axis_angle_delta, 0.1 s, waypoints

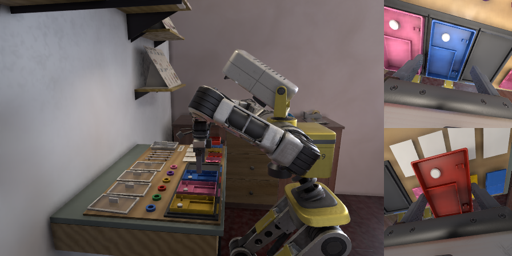R 318 -377 106, 0 0 -100, -7 -100 0, 92. L 340 -64 81, 0 -1 -100, -8 -100 1, 100. Base. Camera 296 911 479, 8 -97 -24, -100 -8 -2

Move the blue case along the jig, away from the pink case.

right position: 0.0 0.0 0.0; rotation: 0.08 0.58 0.81 0.9; gripper: 9.1
left position: 0.1 0.1 -2.5; rotation: -0.77 0.51 -0.38 0.6
base: 0.0 0.0 0.0
